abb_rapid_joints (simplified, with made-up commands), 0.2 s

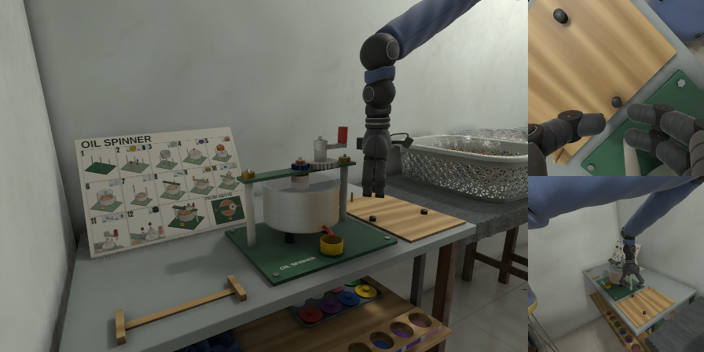R joints 104 44 -128 116 -61 -3 50, 649 -275 86, -1 -1 -100, -31 95 -1, 21, tips 0 -23 159, 15 21 160, -15 21 160. Torso joints 750. Base. Camera 348 505 353, 65 -72 -25, -75 -66 -4
MoveAbsJ [104.4,43.8,-127.9,116.4,-61.4,-2.7,50.3], v10, fine, tool0;
g_MoveTo 21.1;
Set_thumb [0.0,-22.8,158.5];
Set_index [15.2,20.8,160.2];
Set_middle [-15.2,20.8,160.2];
Set_torso [750.1];
Set_base [0.0,0.0,0.0];

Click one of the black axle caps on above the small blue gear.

MoveAbsJ [99.9,44.6,-125.7,115.2,-61.4,-5.9,49.0], v200, fine, tool0;
g_MoveTo 20.8;
Set_thumb [0.0,-22.1,159.2];
Set_index [15.2,20.1,159.5];
Set_middle [-15.2,20.6,159.4];
Set_torso [749.0];
